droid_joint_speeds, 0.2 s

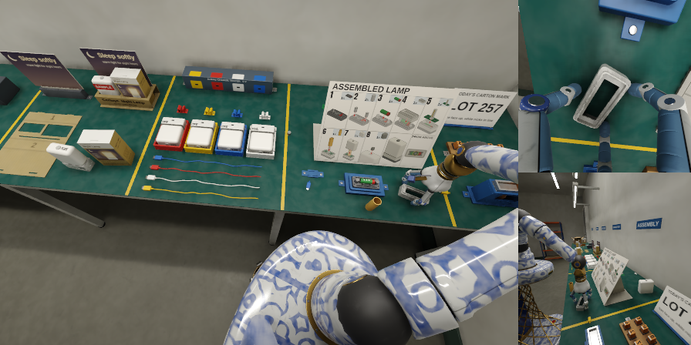R joints 42 61 31 86 -39 45 5, 552 -187 20, 0 1 -100, 100 1 0, 77, tips 0 -47 147, 40 23 147, -40 23 146. Torso joints 582. Base. Camera -2 180 788, 42 21 -88, 44 -90 0

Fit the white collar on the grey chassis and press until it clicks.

[0.00, 0.00, -0.01, 0.01, 0.00, -0.01, 0.01, 0.46, 0.000, 0.000, 0.000, 0.000, 0.000, 0.000, 0.000, 0.000, 0.000, 0.000, 0.000, 0.000, 0.00]
